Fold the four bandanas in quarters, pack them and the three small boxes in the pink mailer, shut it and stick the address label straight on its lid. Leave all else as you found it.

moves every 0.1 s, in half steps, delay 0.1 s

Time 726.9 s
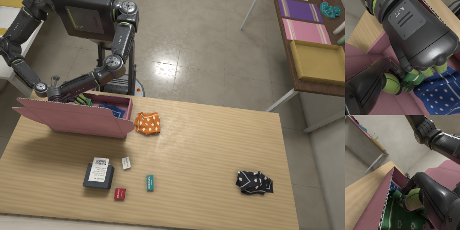C564 R403753384564576486577436502002t514529624i520545624m505547626r487548622l472549610e303717440 L400753357564576486577436502000t516467624i521451625m504453626r487453622l472451609e450688399

R511494503e509514504 L509492500e493488499
Re506512503
R502498503
R502498503500500500500
hold
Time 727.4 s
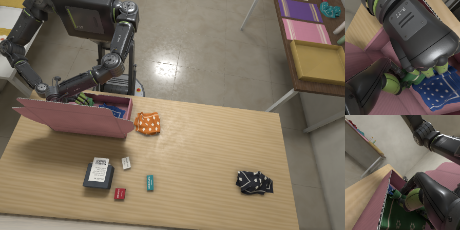C564 R405752384566574486575434503002t514529624i520545624m505547626r487548622l472549610e304719441 L401752357566574486575434502000t516467624i521451625m504453626r487453622l472451609e450686399

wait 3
R502506503501500502500 L501506502499500503500
R502514503500500504500 L501514502500500504500
R497516504500502509500 L499516503500500509500
R493514504501502513500 L495512503502502512500
R482508505502502515500 L484508504502502515500
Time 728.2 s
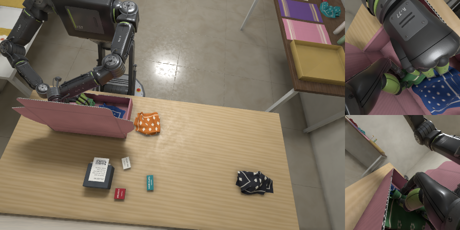C564 R404755384562577486578437502002t514529624i520545624m505547626r487548622l472549610e304718440 L400755357562577486578437502000t516467624i521451625m504453626r487453622l472451609e452688399

R474504503502502515500 L475504505500502516500
R471506505502502515500e481468495 L472504504500502516500
R473506506500502516500 L474506503502502515500
R476508502501502518500 L477510504503502517500
R479512503501502518500 L480512504501502518500
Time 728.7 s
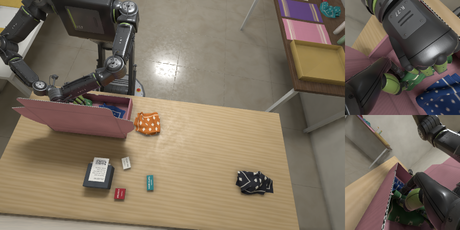C564 R397758385550585485586450500002t514529624i520545624m505547626r487548622l472549610e299710439 L393758357550585486586449500000t516467624i521451625m504453626r487453622l472451609e452692400

R481512503502502520500 L486514503502502520500
R486510503502504520500 L486512503502504520500
R489510501502504520500 L489512504500504521500
R489510501502502520500 L490510503500502521500
R494506501500502516500 L495508503503502517500
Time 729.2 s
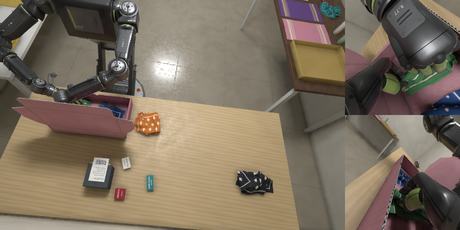C564 R391762385533593486594466497002t514529624i520545624m505547626r487548622l472549610e298702436 L388762358534593486594466497000t516467624i521451625m504453626r487453622l472451609e457697400

R497504502500502512500 L498506501502502512500
R499500503501500506500 L501502502
hold
hold
hold
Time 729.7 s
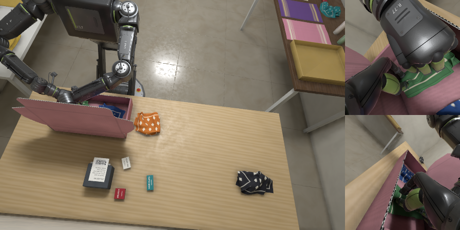C564 R390763386527595486596473496002t514529624i520545624m505547626r487548622l472549610e298699434 L387764358527595486596473496000t516467624i521451625m504453626r487453622l472451609e458699401

R503488501e500488496 L501488502
R504478503 L501478502
R501468502 L501468502
R498462501 L499462503
R495458503 L495458503e497474495
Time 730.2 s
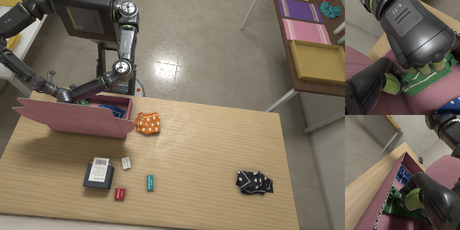C564 R390758385527595486596473496002t514529624i520545624m505547626r487548622l472549610e297696434 L386759358527595486596473496000t516467624i521451625m504453626r487453622l472451609e459697400

R490460503 L491460505
R486462503 L484462504
R480464504 L479466503
R471472505 L471472505
R468484504499500498500 L469482506499498498500
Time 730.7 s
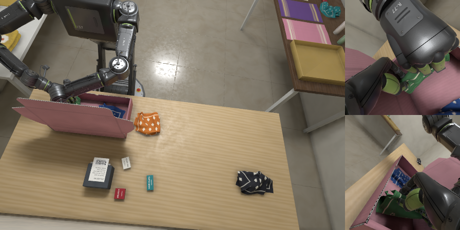C564 R385749386527595486596473496002t514529624i520545624m505547626r487548622l472549610e293691436 L382749358527595486596473496000t516467624i521451625m504453626r487453622l472451609e456691399

R480502504501500493500 L480500504498498492500
R495516503498498485500 L494516501498498485500
R512520500498496480500 L511518499498498480500
R522516499498496476500 L522512499496498477500
R530508501499498473500e515548506 L531506499497496474500
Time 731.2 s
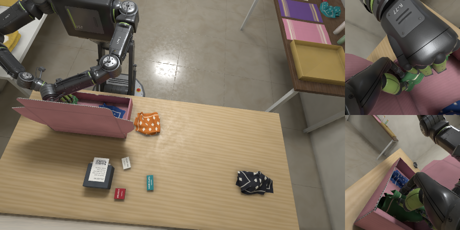C564 R384751386541590486591458499002t514529624i520545624m505547626r487548622l472549610e291700442 L380751358541590486591458498000t516467624i521451625m504453626r487453622l472451609e446689400

R535506501499498473500 L536504498497496474500
R537506500498496476500 L537502500497498474500
R538506502498496476500 L537502500497498474500
R530502501498498480500 L530500500498498480500
R520500503499498487500 L521498500499498487500
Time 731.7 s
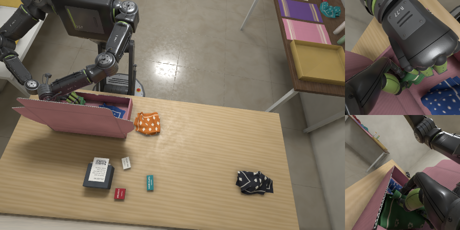C564 R393752385561578486579439501002t514529624i520545624m505547626r487548622l472549610e297713443 L390753358561578486579439501000t516467624i521451625m504453626r487453622l472451609e442687401

R511498503499500494500 L512496500
R505498502499500498500
hold
hold
R502498503
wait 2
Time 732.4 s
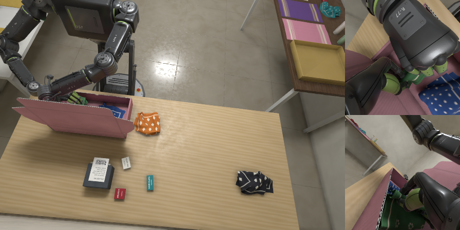C564 R395752385563576486577436502002t514529624i520545624m505547626r487548622l472549610e298714444 L391752357563576486577437502000t516467624i521451625m504453626r487453622l472451609e441687401

R502504503501500502500 L503504501
R502512503500500504500 L501512502500500504500
R499514503500502509500 L499514503500502509500
R495512503502502515500 L497512502501502513500
R489508504502502520500 L490508503502502520500
R484506504502502520500 L486506503501502522500e518506495
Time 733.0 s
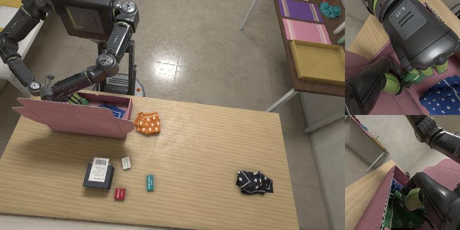C564 R394755385558580486581442501002t514529624i520545624m505547626r487548622l472549610e298713443 L390756357558580486581441501000t516467624i521451625m504453626r487453622l472451609e444689401

R488508502500504521500 L490508503501502522500
R495510503500504521500 L495512503500502521500
R499510503503502517500 L501512502502502515500
R503508501501500511500 L503510501501502511500
R503504501 L503504501499502507500
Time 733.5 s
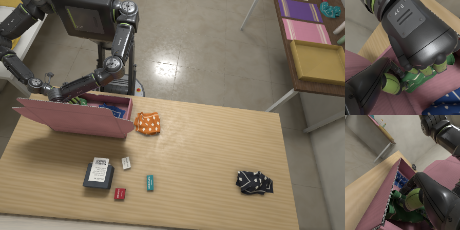C564 R390759386541590486591458498002t514529624i520545624m505547626r487548622l472549610e296705439 L387759358542590486591458499000t516467624i521451625m504453626r487453622l472451609e451693400

R501500502499500503500
hold
hold
hold
R508498502501500497500 L505500502502500499500
R513500502 L513502502501500497500
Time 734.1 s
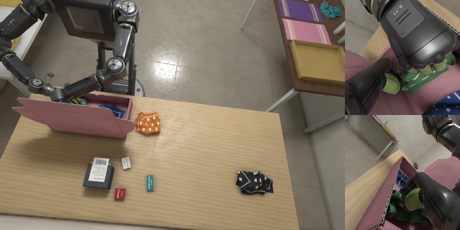C564 R390760385540591486591460498002t514529624i520545624m505547626r487548622l472549610e296705439 L387760358540591485591460498000t516467624i521451625m504453626r487453622l472451609e452693400

R517504502500500496500 L517504502500498496500
R521506500499500494500 L521504500499498494500
R523506501 L523504501499500494500
R523506501499500498500 L523504501
R522506502499500498500 L522506499
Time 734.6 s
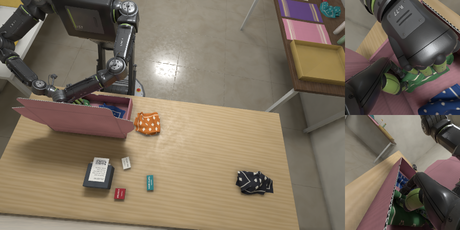C564 R395761385544589486590456498002t514529624i520545624m505547626r487548622l472549610e300709437 L392762357544589485589455499000t516467624i521451625m504453626r487453622l472451609e455694400

R522504502 L521506500
R517504502 L516504500
R512502500 L513502499
hold
hold
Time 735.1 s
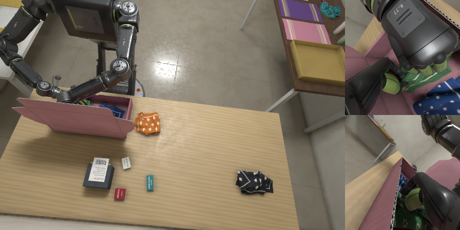C564 R399763385544588486589455499002t514529624i520545624m505547626r487548622l472549610e302710436 L396763357544589486589455499000t516467624i521451625m504453626r487453622l472451609e458695400

hold
R504500503501500506500 L504498503500500504500
R505502502502502512500e505470476 L505500502501502511500
R507504501501502518500 L508504502502502520500
R507506501501502522500 L510508501502502524500
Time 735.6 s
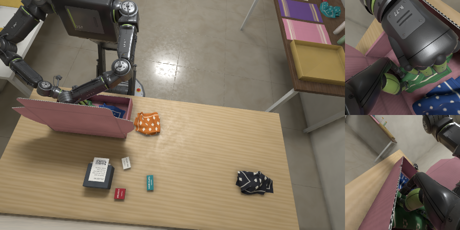C564 R400764385540591486591459498002t514529624i520545624m505547626r487548622l472549610e302707434 L396764357541590486591459498000t516467624i521451625m504453626r487453622l472451609e460695400

R507504501500504525500 L508508502502504524500
R507504501500504525500 L505506502502504524500
R507504501502502524500e535434456 L505506502502502524500
R507504501502502524500 L506506503502502524500e531520510
R504504500500504525500 L506508503502504524500
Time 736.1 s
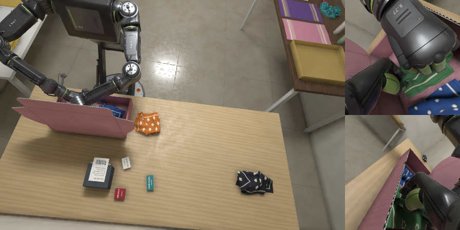C564 R401766385519597487598480495002t514529624i520545624m505547626r487548622l472549610e308691423 L397766357519597486598480495000t516467624i521451625m504452626r487453622l472451609e471702402

R504502500501504522500 L507508501502502524500
R504502500502504520500 L505508502502502520500
R503500501501502513500 L503504501501502513500
L501502502
L499500503501500502500
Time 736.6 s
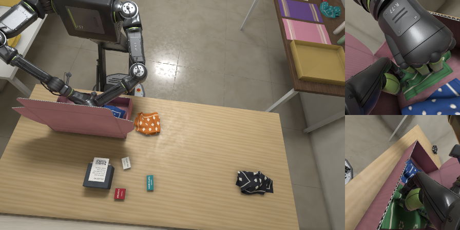C564 R401768385499599488600500493002t514529624i520545624m505547626r487548622l472549610e320677415 L397768357499599487600500493000t516467624i521451625m504452626r487453622l472451609e477707405

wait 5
R499500503
hold
hold
hold
Rt503520494i499492497m500495497l500501500 Lt501481493i499510496m500506497
R499498503t502510497i501504501m499506500r499508501l496509502 Lt500492497i500499500m500495500r499491501l498491502
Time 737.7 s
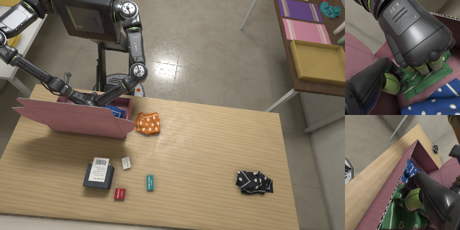C564 R401768385500599488600500493002t514529624i520545624m505547626r487548622l472549610e320677415 L397768357499599488600500493000t516467624i521451625m504452626r487453622l472451609e477707405

Rt501492500i502524503m499528503r499525501l497524502 L499500503t499510500i501477503m499476502r499473503l497477503
Rt501481501i501531502m499536502r499535501l501533500 Lt499522500i500469500m500469501r499469501l500468501
Rt500477501i500529500m500525499r500524499l503526498 Lt499525501i500469499m501470499r500474499l502474499
Rt500486500i499523497m500513497r502510498 Lt500516500i500477496m501480496r502487497l503486498
Ri500518497m500506498r501505498l501505498 Lt500506500i500489498m501486496r501494498l502494498
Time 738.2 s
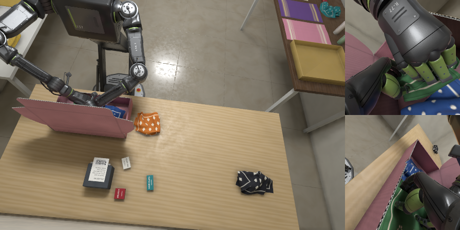C564 R400768385499599488600500493051t515513625i521577626m504580626r486580623l472582610e319677415 L397768357499599488600500493052t515487624i521420626m504420626r486420623l471418611e477707405

Rt500499500i500507499m500503499 Lt500501500i500497500m500495499
Ri500499501m500501500 Li500502501m500502501
R500498504i500494501 Li500504501m500505502
Ri500496501
R499498503
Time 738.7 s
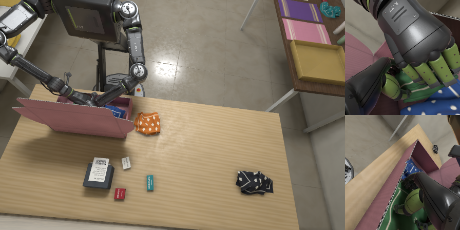C564 R400768385500599488600500493059t515510624i521585625m504583625r487584621l472585609e320677415 L397768357499599488600500493059t515490624i521416625m504415625r487416621l473414609e477707405

L499498503
R499498503
R497498504 L497498502
hold
R499500503
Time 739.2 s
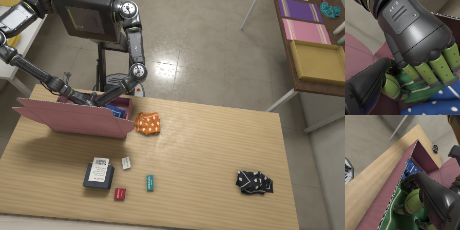C564 R400768385500599488600500493058t515510624i521584625m504583625r487584621l472585609e319677415 L396768357499599488600500493058t515490624i521417625m504417625r487416621l473414609e477708405

R499500503 L499498503
hold
R497498504 L497498504
L497498502
Ri501499500
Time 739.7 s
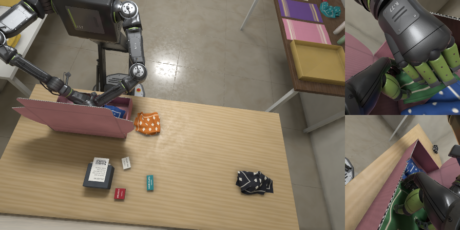C564 R399768385500599488600500493058t515510624i521584625m504583625r487584621l472585609e318677415 L396768357499599488600500493058t515490624i521417625m504417625r487416621l473414609e476708405

R498500501 L499498503
L497498504
R497498504i500499500
L498500501
R497500504 L498500501
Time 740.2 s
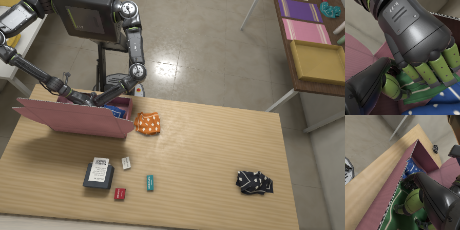C564 R399768385500599488600500493058t515510624i521583625m504583625r487584621l472585609e318677416 L395768357499599488600500493058t515490624i521417625m504417625r487416621l473414609e476708405

hold
Li500499500
L499498503
Lm499500500
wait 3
Rt501500500 Li500499500
Ri499499500 L498498501
hold
Lm501499500
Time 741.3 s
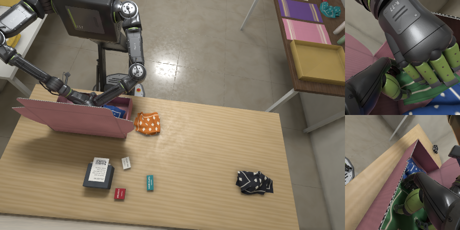C564 R399768385500599488600499493058t515510624i521583625m504583625r487584621l472585609e318677416 L395768357499599488600500493058t515490624i521417625m503417625r487416621l473414609e476708405

L499498503
Li500498501
Ri501499500
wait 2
L501500502i501497499
R501494502 L501496502t500495500i500499499m500501500r500503500l500504500
R501476502 L502476503t501490500i500502500m500502500r500504500
R502454503 L502454503m500503500
R504432507500502500500i500501500 L503432505t500504500i500502500m500499500r500497500l500497500
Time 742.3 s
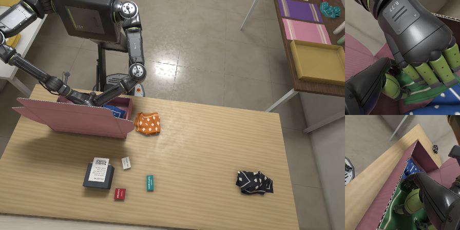C564 R399765385500599488600500493057t516510624i521583625m504583625r487584621l472585609e317674416 L395765357499599488600500492052t515483624i521416626m504418625r487419621l473418609e477706405

R508418510500504500500t499500500e495444507 L509418509500498500500m500499500l500497500e521458488
R511414512503506501500e499438510 L519414510500494500500l500497500e533454493
R514416517504508500500e500442512 L532416512501492502500i500499500e541458500
R516420521503510498500e501444513 L544420512501490502500
R515428524503510498500e503446514 L551428510503490501500
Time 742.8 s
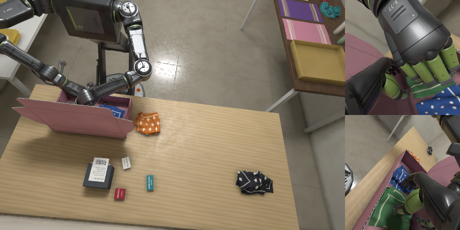C564 R400746388499599490599500488058t515510624i521583625m504583625r487584621l472585609e316661419 L399746359499599488600501496057t515489624i521417625m504417625r487416621l472414609e485696403

R513438527504512500500e503452514 L556440510504486500500
R511446528506516499500e506452515 L559448511507484501500
R510454531507520496500e512444518 L565454510509482500500
R508458535507522496500e512446521 L571458509509480500500
R507462537506522499500e503462519 L580462508510478501500
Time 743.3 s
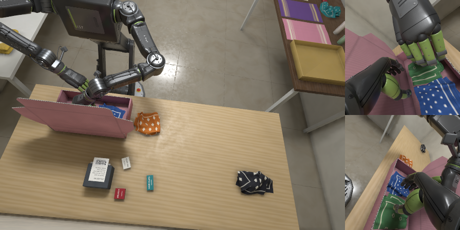C564 R404729396500600495596499473058t515510624i521583625m504583625r487584621l472585609e318642425 L417729362500600493599501512057t515489624i521417625m504417625r487416621l473414609e503687410

R506470536506520499500e499478514 L582470507512480500500
R505480529506516499500e499486510 L566480507509484500500
R501488522503510498500e501488506 L544488505504490500500
R500494512502504499500 L522494502
L503498501502498499500
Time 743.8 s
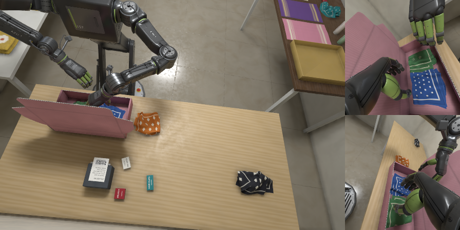C564 R405723403500600500591500459058t515510624i521583625m504583625r487584621l472585609e318637428 L434723363499600499596501527057t515489624i521417625m504417625r487416621l473414609e513685417

hold
hold
L499496503
hold
L499496503
hold
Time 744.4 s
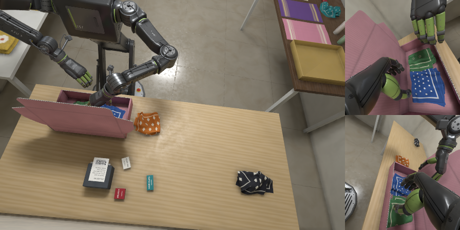C564 R405723403500600500591500459058t515510624i521583625m504583625r487584621l472585609e318637428 L434723363500600500596500527057t515489624i521417625m504417625r487416621l473414609e513685417

hold
R491500496498496501500t500505500i500495500m500495500r500495500l500495500 L478498501497504499500t500495500i500505500m500505500r500505500l500505500
R480504488496492500500i500497500m500499500 L453502498497510499500
R470510480496488500500i500496500m500496500 L432508497496514500500t500498500i500501500m499500500
R464516476497484502500t501506500i500497500 L417514496493516499500t500492500i500503500m500501500
R466522476495482503500t500501500i500498500 L415520495493518499500t500497500i500502500m500501500
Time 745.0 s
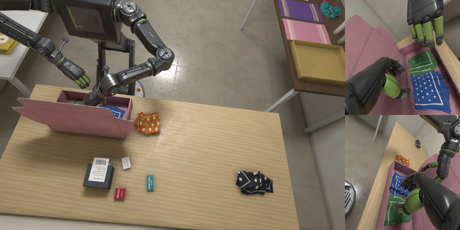C564 R401725399499600497594500466050t515515624i521579625m504580625r487579621l472581609e312642428 L423724362500600497598501519050t515486624i521420626m504420625r487421621l473419609e504686410

R469526476494480501500t500506499i500496500 L420524496493518499500t500492499i500506499m500504499
R471530477494480501500t500498500i500501500 L425530496493518499500t500503500i500499500m500501500
R474532478494482501500i500501500 L426532495494518501500i500498500e435512474
R476536477494484501500 L428536494494516501500
R478542478495488503500 L431540495495512498500
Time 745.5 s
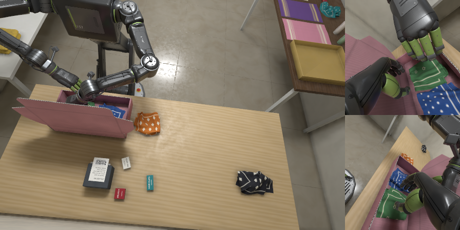C564 R393733392500600492599499483047t515516624i521578625m504579625r487579621l472581609e305656427 L402733360499600492600501502046t515483624i521422625m504422625r487421621l473419609e486690402

R479550479495490503500 L432550497495510498500
R482558480497490502500 L438556496496510500500
R486564487497492502500e503542489 L455562497496508500500
R490568494e506536490 L475568500496504500500
R493574499498498501500e506544490 L489574501
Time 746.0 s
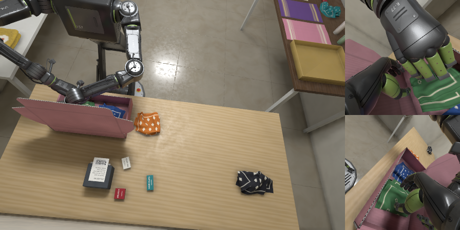C564 R388749386499599488600500492048t515516624i521578625m504579625r487579621l472581609e305668424 L386749358500599489600499493047t515484624i521421625m504422625r487421621l472419609e471699401

R497576502e509550488 L496574500
R497566504e510544490 L497564502
R499546503e508530493 L499546503
R499524503 L502524503
hold
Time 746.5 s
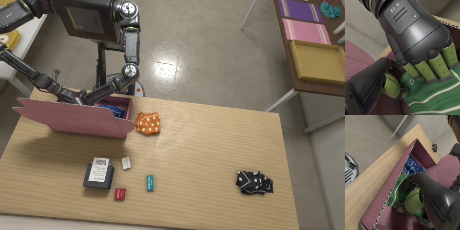C564 R386766386499599488600500492048t515516624i521578625m504579625r487579621l472581609e307677422 L384766358500599488600500493047t515484624i521421625m504422625r487421621l472419609e468707403

hold
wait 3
L501498502
R503498501
hold
L503500501
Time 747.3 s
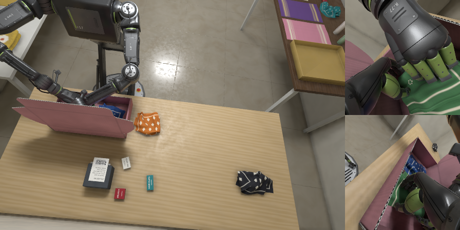C564 R387766386499599488600500492048t515516624i521578625m504579625r487579621l472581609e307677422 L384766358499599488600500493047t515484624i521421625m504422625r487421621l472419609e468707403

hold
L502498503
hold
L501498502500502500500
L503498501
